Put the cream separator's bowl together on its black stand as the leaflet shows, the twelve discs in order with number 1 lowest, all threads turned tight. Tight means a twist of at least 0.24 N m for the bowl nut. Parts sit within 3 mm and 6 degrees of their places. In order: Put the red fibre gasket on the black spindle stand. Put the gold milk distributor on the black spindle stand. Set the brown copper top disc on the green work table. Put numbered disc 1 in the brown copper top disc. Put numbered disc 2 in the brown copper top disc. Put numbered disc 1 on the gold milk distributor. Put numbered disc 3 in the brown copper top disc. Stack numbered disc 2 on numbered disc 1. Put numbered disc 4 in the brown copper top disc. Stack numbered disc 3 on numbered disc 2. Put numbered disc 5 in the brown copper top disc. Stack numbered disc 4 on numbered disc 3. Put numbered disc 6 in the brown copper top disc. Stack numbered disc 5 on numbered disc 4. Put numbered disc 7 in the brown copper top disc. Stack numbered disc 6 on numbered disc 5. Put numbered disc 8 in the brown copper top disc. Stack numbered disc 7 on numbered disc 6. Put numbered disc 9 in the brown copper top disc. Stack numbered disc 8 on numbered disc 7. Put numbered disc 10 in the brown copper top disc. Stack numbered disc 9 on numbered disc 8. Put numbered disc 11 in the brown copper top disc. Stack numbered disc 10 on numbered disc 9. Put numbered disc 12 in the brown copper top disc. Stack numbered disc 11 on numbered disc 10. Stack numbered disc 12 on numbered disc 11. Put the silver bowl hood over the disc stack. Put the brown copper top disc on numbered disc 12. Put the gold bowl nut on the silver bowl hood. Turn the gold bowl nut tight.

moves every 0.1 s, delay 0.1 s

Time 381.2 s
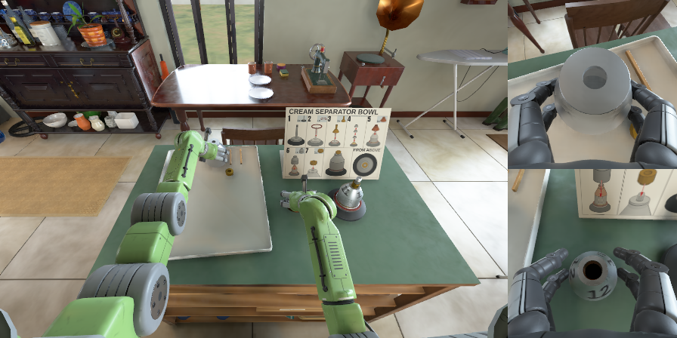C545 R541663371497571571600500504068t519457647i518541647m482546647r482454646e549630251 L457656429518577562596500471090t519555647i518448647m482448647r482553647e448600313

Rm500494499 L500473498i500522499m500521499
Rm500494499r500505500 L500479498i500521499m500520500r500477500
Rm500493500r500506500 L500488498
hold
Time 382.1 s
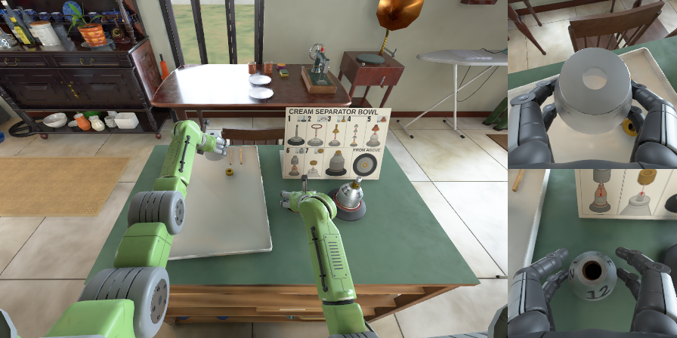C545 R541662372497571571600500504070t519457647i518542647m482545646r482454647e549630251 L457648429518577562596500471090t519555647i518448647m482448647r482553647e448598312

R500465499r500510500
R500455499m500490500
R500448499r500510500
R501445499m500489500r500511500
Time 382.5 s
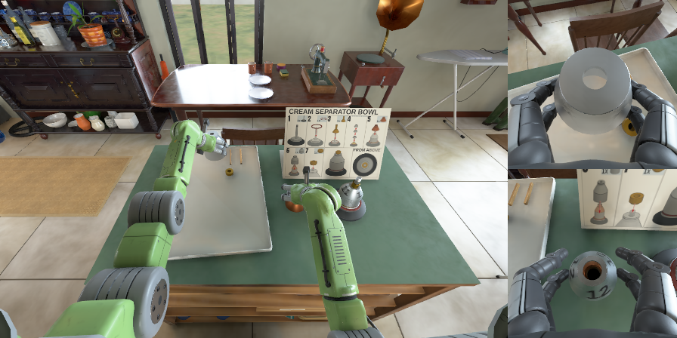C545 R541647371497570571600500504070t519457647i518542647m482545647r482455647e548626254 L457648429518577562596500471090t519555647i518448647m482448647r482553647e448598312

R506445499
R513447499500500501500r500512499
R528458498500500503500m500488499
R541470498500500505500
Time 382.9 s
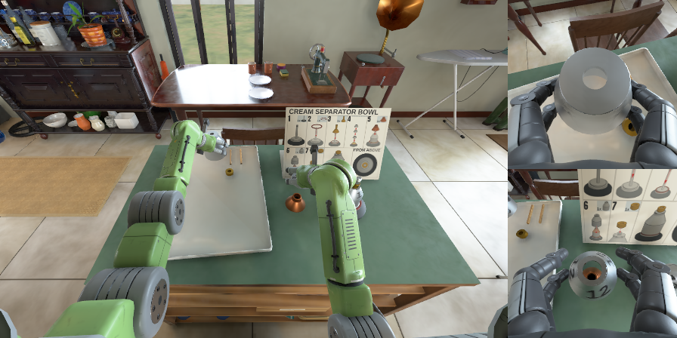C545 R545626371497570571600501504070t519457647i518542647m482545647r482455647e550618259 L457648429518577562596500471090t519555647i518448647m482448647r482553647e448598312

R551483497499500506500m500487499r500513499
R554492497499500506500
R556498497500500505500m500487499
R556500498500500505500m500486499r500514499
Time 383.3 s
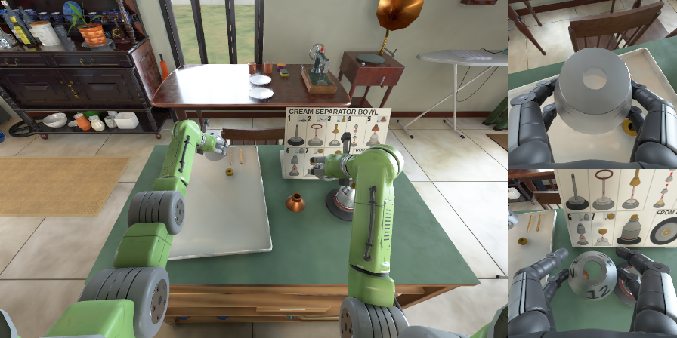C545 R565620371490571570599509504070t519457647i518542647m482545647r482455647e556615262 L457648429518577562596500471090t519555647i518448647m482448647r482553647e448598312

R555501498500501506500
R551504497500501506500r500515498
R536517497m500485499
R520530498r500515498
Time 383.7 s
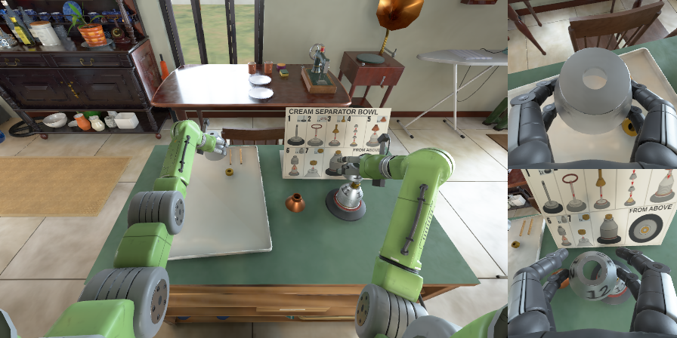C545 R587621370485569570598517504070t519457647i518542647m482545647r482455647e563613265 L457648429518577562596500471090t519555647i518448647m482448647r482553647e448598312

R507534498
R501530498m500484499r500516499
R499524498m500484498r500516498
R500519498m500483498
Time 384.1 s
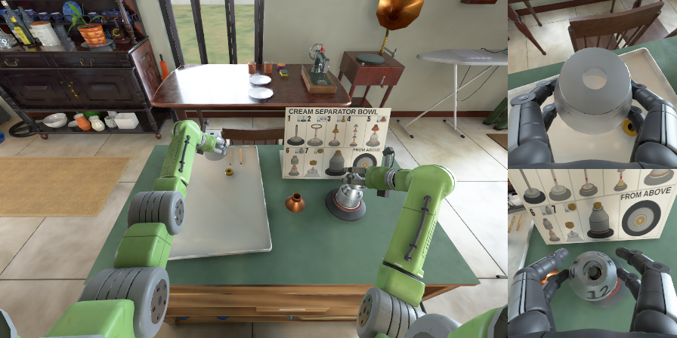C545 R590635370485570570598517504070t519457647i518542647m482545647r482455646e562618263 L457648429518577562596500471090t519555647i518448647m482448647r482553647e448598312

R500510498r500517498
Rm500483498
hold
R499499499m500482498
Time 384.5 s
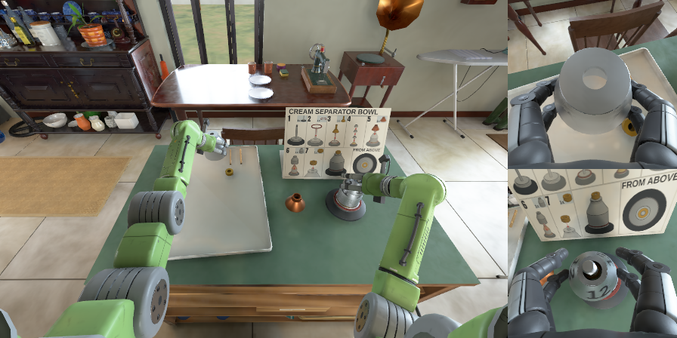C545 R590639370485570570598517504070t519457647i518542647m482545646r482455646e562619262 L457648429518577562596500471090t519555647i518448647m482448647r482553647e448598312

Rr500518499
hold
Rm500481498r500519499
Rr500519498
Rr500520498
R500501499500500501500
R501503500499500501500m500480498
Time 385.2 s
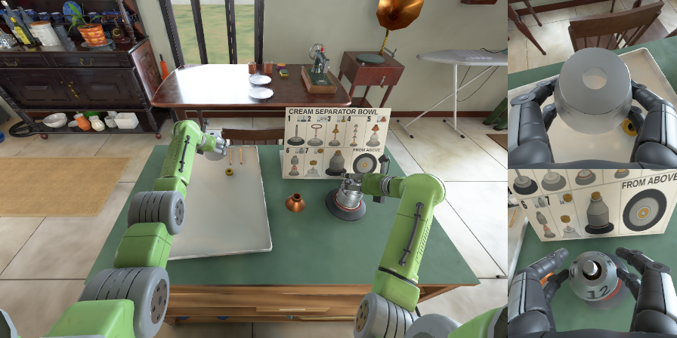C545 R590639370485570570598517504070t519457647i518542647m482545646r482455647e562619262 L457648429518577562596500471090t519555647i518448647m482448647r482553647e448598312

R500503500r500521498
R499502500
R498502499
R498502498m500479497r500522497
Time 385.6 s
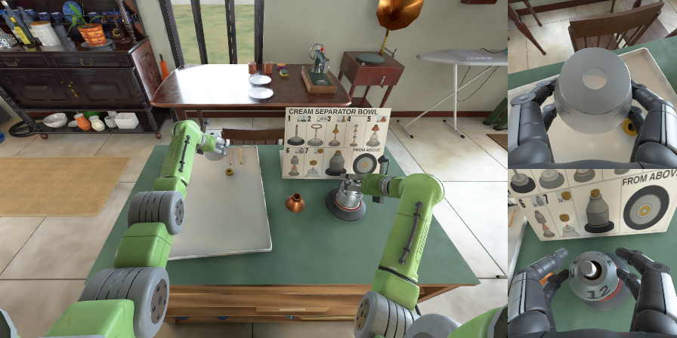C545 R590640370485570570598518503070t519457647i518542647m482545646r482455647e562620263 L457648429518577562596500471090t519555647i518448647m482448647r482553647e448598312

R498501498
R498501499
R498503499
R499504498m500478497r500523497
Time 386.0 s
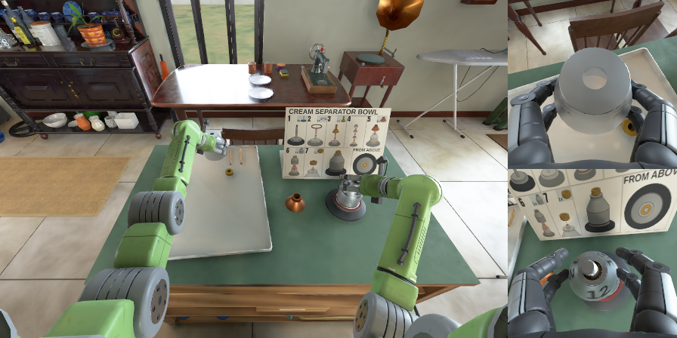C545 R589641371485570570598518504070t519457647i518542647m482545646r482456647e562620263 L457648429518577562596500471090t519555647i518448647m482448647r482553647e448598312

R500505498500500495500
R501505499501500491500m500477497
R501505499501500488500r500523497
R501504499501500489500
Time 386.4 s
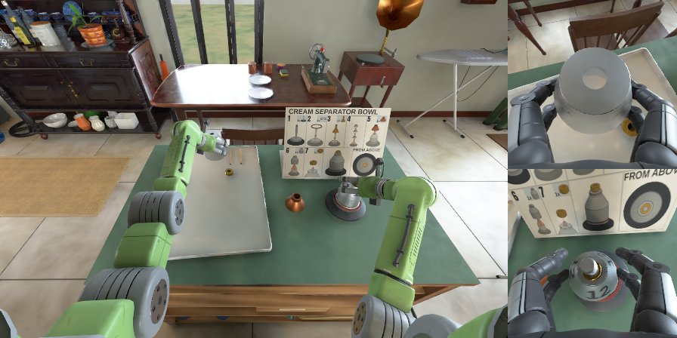C545 R590644370490571570599510504070t519457647i518542647m482545646r482456646e560622261 L457648429518577562596500471090t519555647i518448647m482448647r482553647e448598312

R500503498500500492500m500476497r500524497
R500502498500500497500
hold
Rm500475497
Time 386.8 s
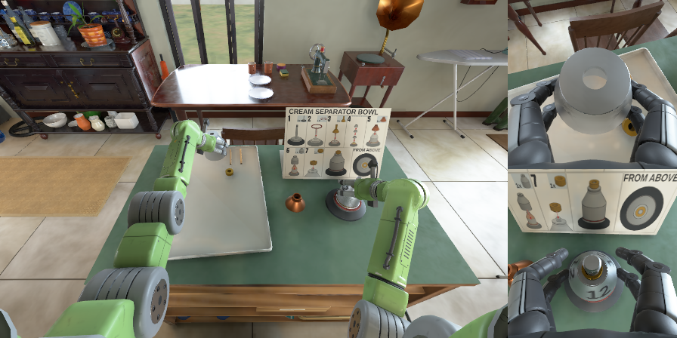C545 R590645370497571570600501504070t519457647i518542647m482545646r482456646e559623260 L457648429518577562596500471090t519555647i518448647m482448647r482553647e448598312

hold
Rr500525496
Rt500497500i500504500m500478498r500522497
Rt500491500i500510500m500484500r500516499
R500499499t500486500i500514500m500491502r500508501
Rt500484500i500517500m500499503r500500503
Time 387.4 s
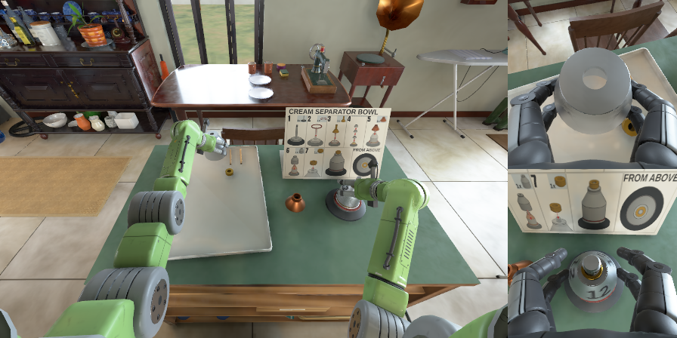C545 R590645370497571570600501504082t519451647i518549647m482545647r482455647e559623260 L457648429518577562596500471090t519555647i518448647m482448647r482553647e448598312

Rt500488500m500503503r500497503
Rm500506502r500494502
Rm500508500r500492501
Rm500512497r500488498
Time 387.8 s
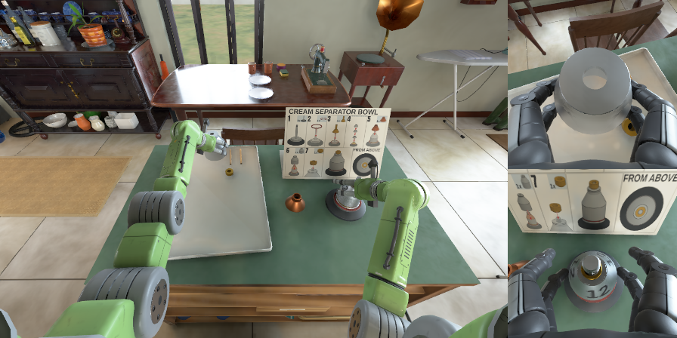C545 R590645370497571570600501504110t519436647i518563647m482551650r482449650e559623260 L457648429518577562596500471090t519555647i518448647m482448647r482553647e448598312

Rm500511497r500489497
Rt500501499m500509497r500492497
hold
hold
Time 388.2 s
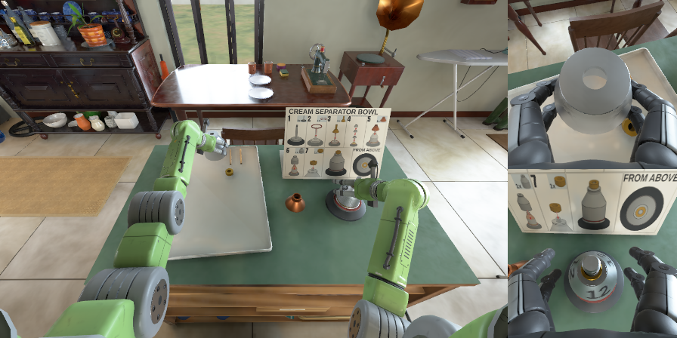C545 R590645370497571570600501504110t519437647i518563647m482562647r482439647e559623260 L457648429518577562596500471090t519555647i518448647m482448647r482553647e448598312

R500498499
R500492499
R500484498
R500472498
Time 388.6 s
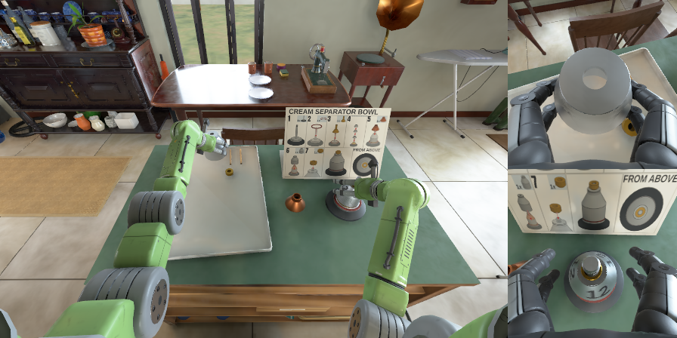C545 R590643371497571570600501504109t519437646i518563647m482563647r482437647e559622261 L457648429518577562596500471090t519555647i518448647m482448647r482553647e448598312

R499464498
R499459499
R500461499
R500468499
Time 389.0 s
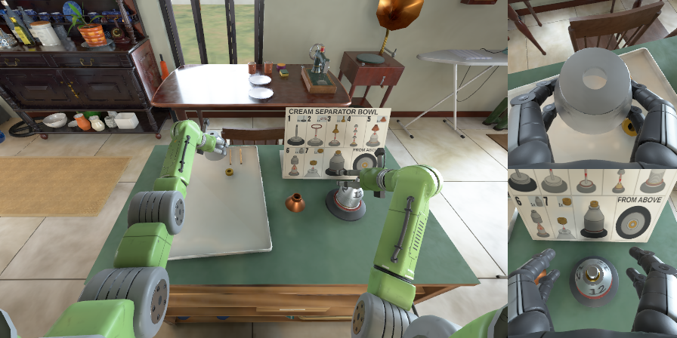C545 R590629370497571570600501504109t519437646i518563647m482563646r482437647e561616264 L457648429518577562596500471090t519555647i518448647m482448647r482553647e448598312

R500478499
R500489498
R500495498
hold
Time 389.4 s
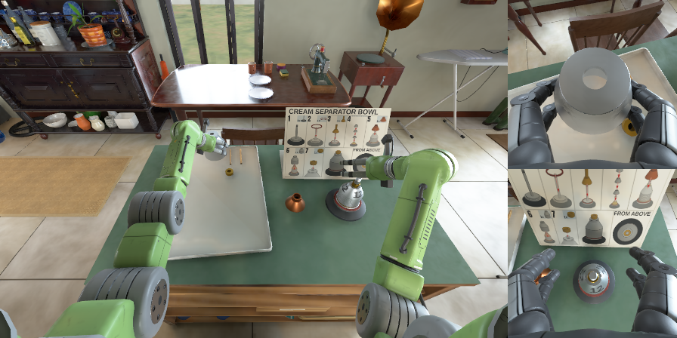C545 R590622370497571570600501504109t519437646i518563647m482563646r482437647e562613265 L457648429518577562596500471090t519555647i518448647m482448647r482553647e448598312

hold
R496491499t500506500i500498500m500497500r500503500
R491484499t500512500i500492500m500491500r500508500
R475485499t500513500i500489500m500488500r500512500
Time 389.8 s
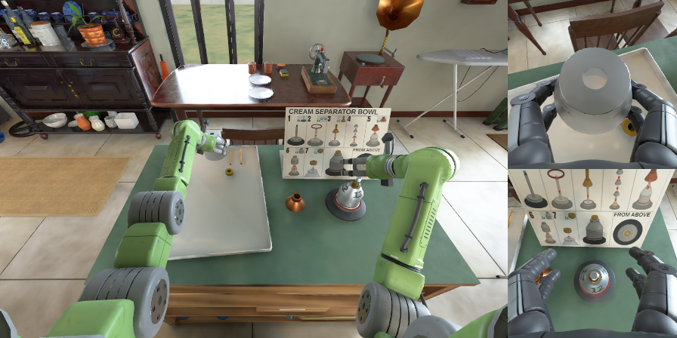C545 R589618370497571570600501504101t519443646i518560647m482560646r482441647e561612266 L457648429518577562596500471090t519555647i518448647m482448647r482553647e448598312

R459494499i500489500m500488500r500512500
R448500500500499500500i500489500m500488500r500512500
R445503500t500502500i500488500m500488500r500512500
R445504500501499499500t500504500i500488500m500489500r500511500
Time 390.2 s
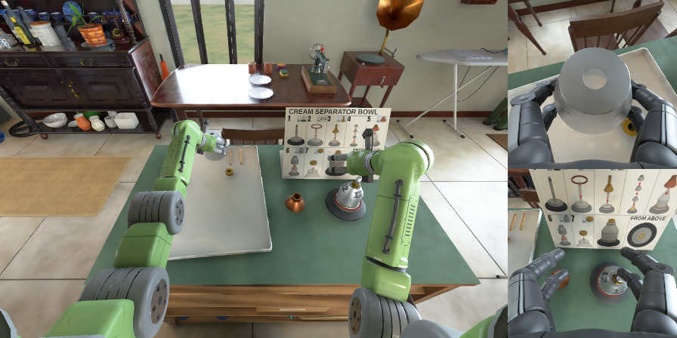C545 R570618371497571570600500504078t519452646i518546647m482545646r482456647e555613263 L457648429518577562596500471090t519555647i518448647m482448647r482553647e448598312

R446504500t500506500i500495500m500495500r500505500
R446505499t500508500i500495500m500496500r500504500
R449507499500499501500t500499501i500499500m500499500r500501500
R461518499t500503500i500489499m500490499r500510499
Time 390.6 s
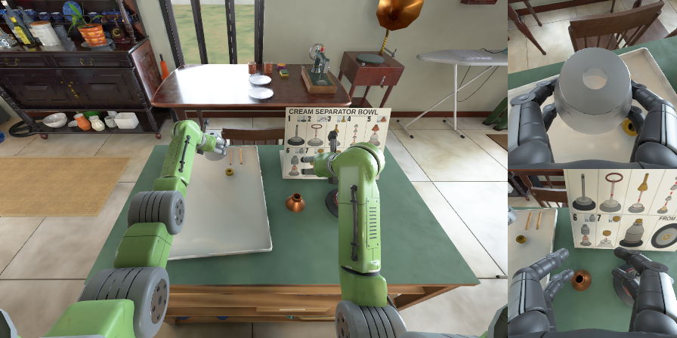C545 R548620372497571571600500505065t519458647i518539647m482538646r482462647e549615260 L457648429518577562596500471090t519555647i518448647m482448647r482553647e448598312

R476530500i500498500m500499500r500501500
R490539499500499500500t500505500
R497542498t500504500
R501544498
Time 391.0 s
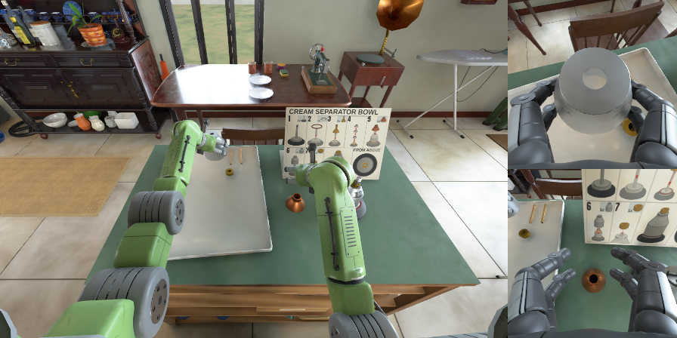C545 R541637372496571570600500506058t519462647i518536647m482537646r482463647e548620256 L457648429518577562596500471090t519555647i518448647m482448647r482553647e448598312

R501543498
R501535499
R500525499
R500512499501500500500
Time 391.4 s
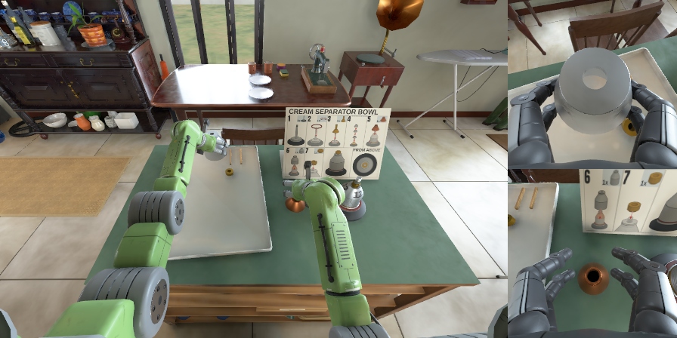C545 R541650372496571570600500506057t519463646i518537647m482537646r482463647e549624253 L457648429518577562596500471090t519555647i518448647m482448647r482553647e448598312

R500504498
hold
hold
hold
R500505498t500505500i500494500m500495500r500506500
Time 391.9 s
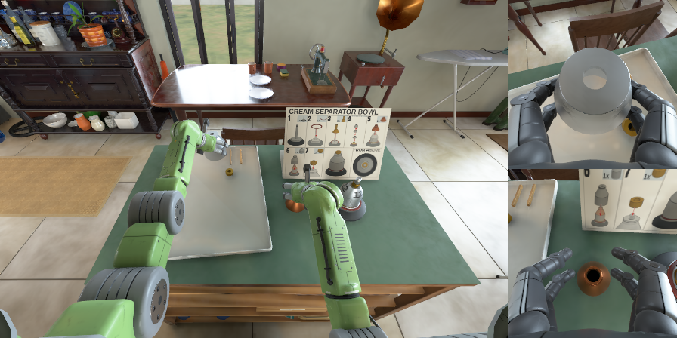C545 R541651372496571571600500506057t519463646i518537647m482537646r482463647e549625252 L457648429518577562596500471090t519555647i518448647m482448647r482553647e448598313

R501510498t500511500i500489500m500489500r500511500
R501513497t500512500i500488500m500488500r500512500
R501512498t500512500i500488500m500488500r500512500
R501507498t500502499i500496499m500497499r500504499
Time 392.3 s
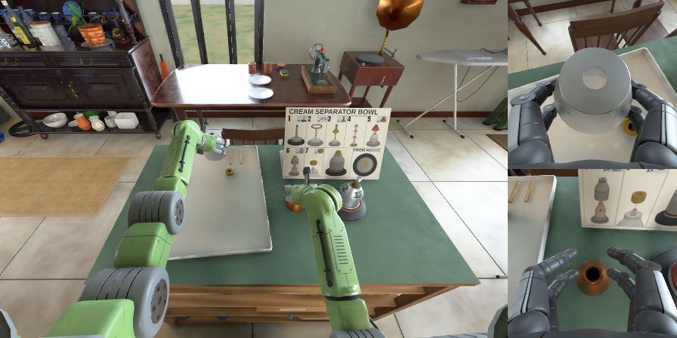C545 R542655372496571571600500506036t519474647i518526647m482527647r482474647e549626251 L457648429518577562596500471090t519555647i518448647m482448647r482553647e448598312

Rt500508498i500488497m500489497r500512497
Rt500501500i500499500m500499500r500501500
R500499499t500506499i500491498m500490498r500510498
Rt500510497i500485495m500481494r500518494
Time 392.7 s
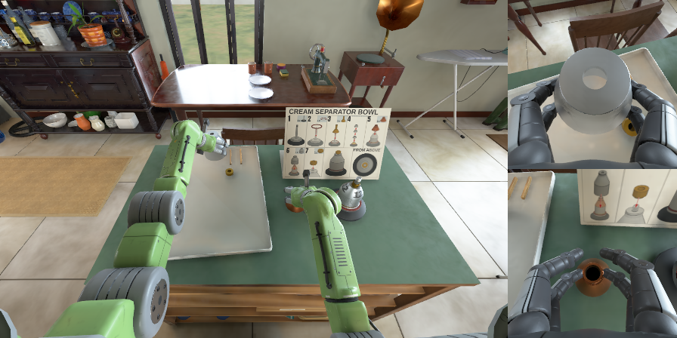C545 R542656371496571571600500506022t519480646i518518646m482524646r482477646e549626251 L457648429518577562596500471090t519555647i518448647m482448647r482553647e448598312

Rt500514494i500479491m500475490r500525490
Rt500509496i500487494m500478492r500522491
R500498498t500491504i500514505m500498501r500502500
R500489498i500516507m500497501
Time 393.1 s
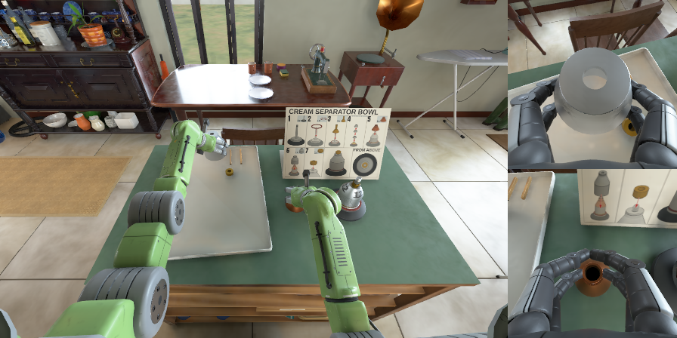C545 R542656372496571571600500506000t519491642i518504640m482522646r482479646e549626251 L457648429518577562596500471090t519555647i518448647m482448647r482553647e448598312

R500477499r500503501
R500461499i500506502m500495500r500504500
R500449499m500494499r500506499
R501442499
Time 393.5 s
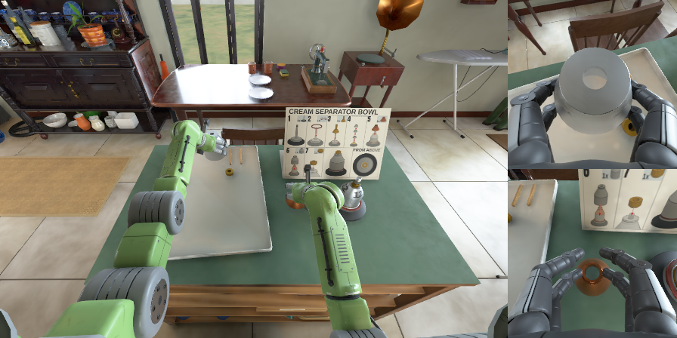C545 R542645371496570571600500506022t519481646i518519647m482523648r482477648e549622253 L457648429518577562596500471090t519555647i518448647m482448647r482553647e448598312

R503442499m500493498r500507498
R514445499
R527452498m500492498r500508498
R542464497m500492497 Li501522499m501520499r501475500
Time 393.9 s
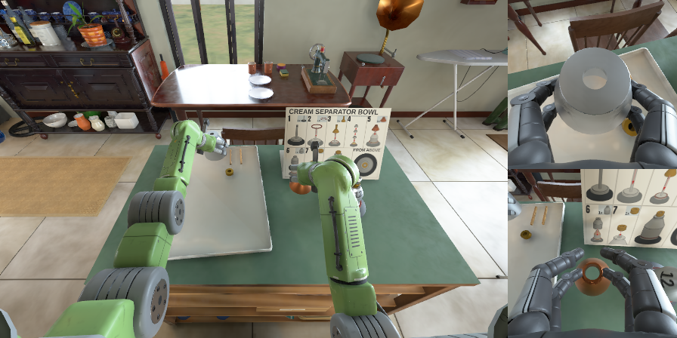C545 R545623371496570571600500506023t519481646i518519647m482522648r482477648e550614259 L457649429518577562596500471090t519555647i518448647m482448647r482553647e448598312

R551476497500501500500r500509497
R556483497m500491497r500510497
R557485498500501500500 Li501523499m501521499r501475499
R557487497500501500500r500510497 Li501524499m501522499r501474499
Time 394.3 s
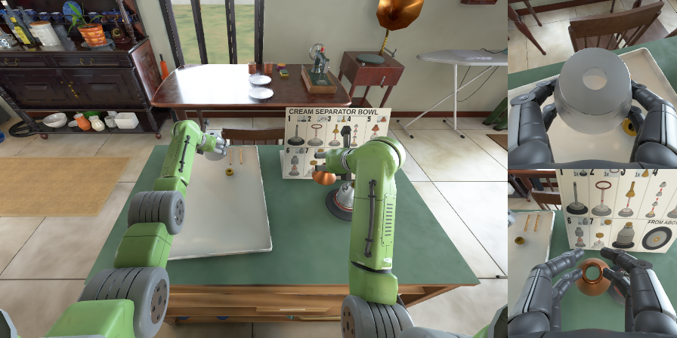C545 R566613371496570571600500505023t519481646i518519647m482522647r482478648e555610263 L457648429518577562596500471090t519555647i518448647m482448647r482553647e448598312

R555491497m500490497r500511496
R546503497
R534516498r500512496
R519529498m500489496
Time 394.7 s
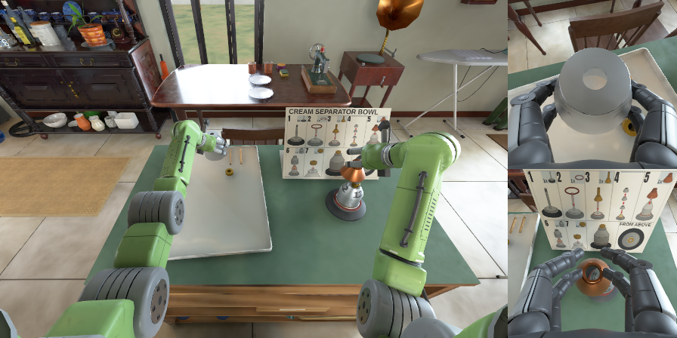C545 R588614370496571571600501505023t519481646i518519647m482522647r482478647e561608266 L457648429518577562596500471090t519555647i518448647m482448647r482553647e448598312

R509534498r500512496
R502533498m500488496r500513496
R499526498
R499514498m500487496r500514495
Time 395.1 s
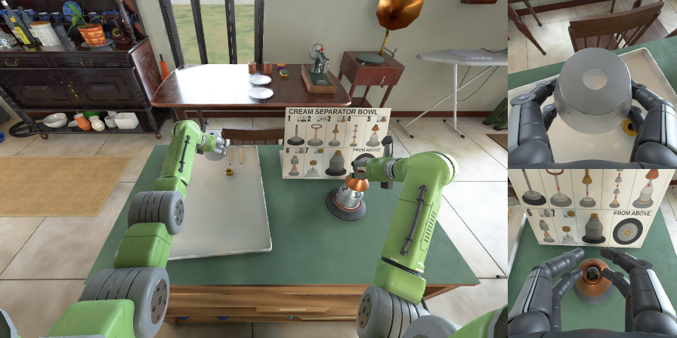C545 R590625370497571571600500505023t519481646i518519647m482522647r482478647e560614263 L457648429518577562596500471090t519555647i518448647m482448647r482553647e448598312

R499505499500501500500
hold
Rm500486496r500515495
R500499498
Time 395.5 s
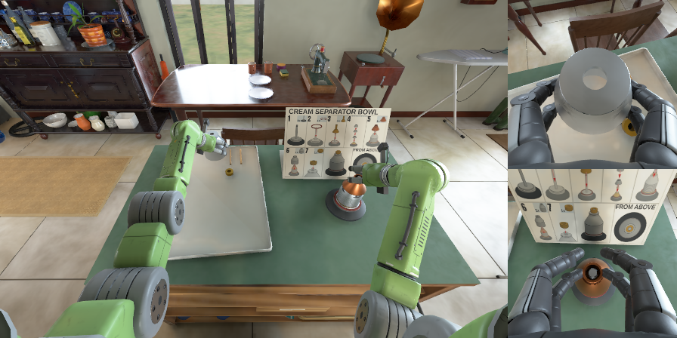C545 R590628370497571571600500504023t519481646i518519647m482522647r482478647e560615262 L457648429518577562596500471090t519555647i518448647m482448647r482553647e448598312

Rm500485496
Rr500516495
Rm500484495
hold
Rr500517494
R500500498m500483495
R500503498
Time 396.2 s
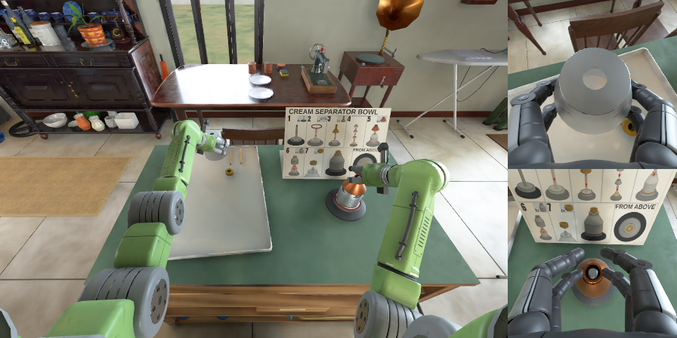C545 R590628370497571571600500504023t519481646i518519647m482522647r482479647e560615262 L457648429518577562596500471090t519555647i518448647m482448647r482553647e448598312

R500505498m500482494r500518494
R499506498
R499505498
Rr500519494
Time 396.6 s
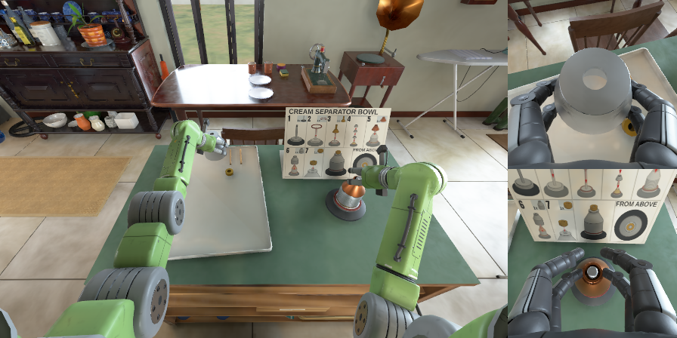C545 R590631370497571571600500504023t519481646i518519647m482522647r482479647e559616261 L457648429518577562596500471090t519555647i518448647m482448647r482553647e448598312

Rm500481493r500519493
hold
Rr500520493
Rm500480493
hold
R500498498
Rm500479492r500521492
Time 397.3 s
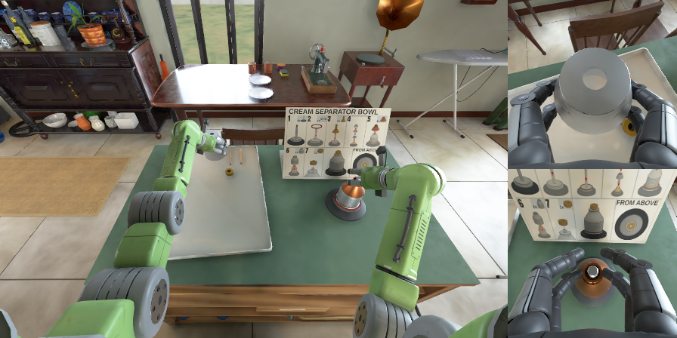C545 R590631370497571571600500504023t519481646i518519647m482521647r482479647e559616261 L457648429518577562596500471090t519555647i518448647m482448647r482553647e448598312

hold
Rr500522492
hold
Rm500478492
R500502499
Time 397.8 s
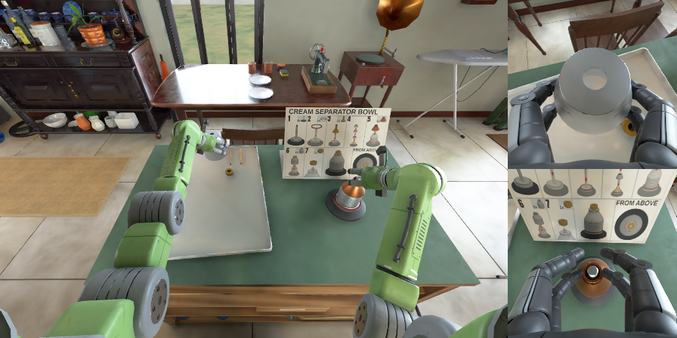C545 R590631370497571571600500504023t519481646i518519647m482521647r482479647e559616261 L457648429518577562596500471090t519555647i518448647m482448647r482553647e448598312

R500504499m500478491r500523491
R500505498
R500504498m500477491
R500503498r500524491
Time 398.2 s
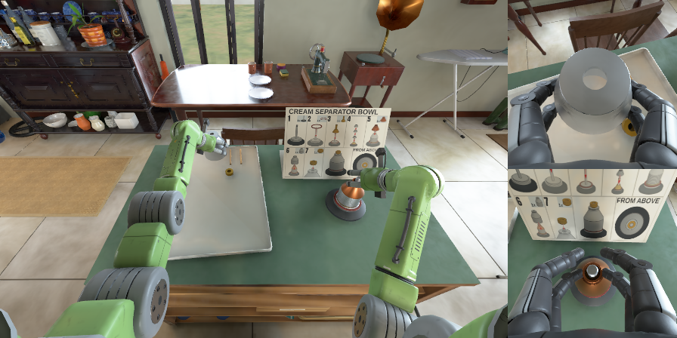C545 R590633370497571571600500504023t519481646i518519647m482521647r482479647e559616261 L457648429518577562596500471090t519555647i518448647m482448647r482553647e448598312

Rm500477491
hold
Rr500525490
Rt500497500i500503500m500479491r500522491 L502497498
Rt500491500i500509500m500485493r500516492 L509495494500501500500
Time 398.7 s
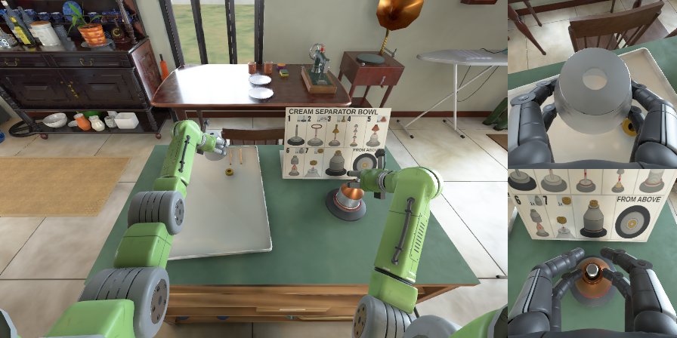C545 R590634370497571571600500504024t519480646i518520647m482521647r482479647e559617261 L457648429518577562596500471090t519555647i518448647m482448647r482553647e448598312

Rt500488500i500512500m500491494r500511493 L519493489500502500500
Rm500493495r500509494 L533490483500504500500
Rm500494496r500507496 L544486478500505500500
R500498498m500496497r500505497 L550484475500506500500t499488501i501524499m501522499r501474499
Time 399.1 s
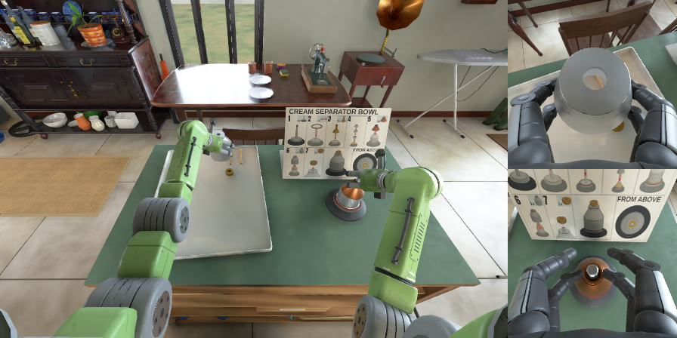C545 R590634370497571571600500504047t519469647i518531647m482522644r482478644e559617260 L469645423521577561594500467090t519555647i518448647m482448647r482553647e453601307

R500497498m500498498r500503498 L551484474500507500500i501524499m501522499r501474499
R500490498m500499499r500502499 L551485475500507499500i501524499m501522499r501474499
R501481498m500501500r500500499 L552484475500506499500i501524499m501522499r501474499
R507469500m500502501r500498501 L552485475500506500500
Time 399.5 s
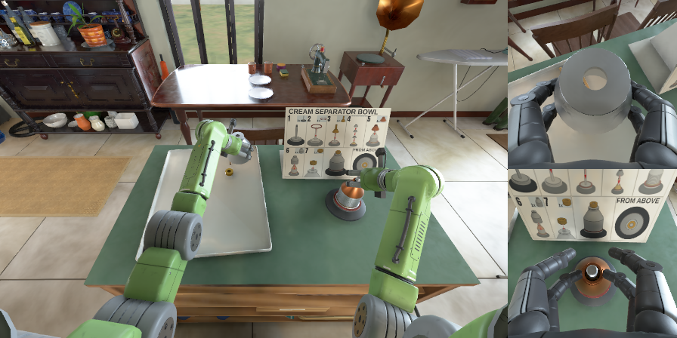C545 R590630370497571571600500504048t519468646i518532647m482523643r482477644e560615262 L490639413526576559591500459090t518555647i518448647m482448647r482553647e460603301

R516465502m500504502r500497501 L551484476500507500500
R530473504500504500500m500506502r500495502 L551485476500507500500
R540489506500508500500m500506502r500493502 L551485476500506499500
R546503507500510500500m500505501 L551485475500506499500
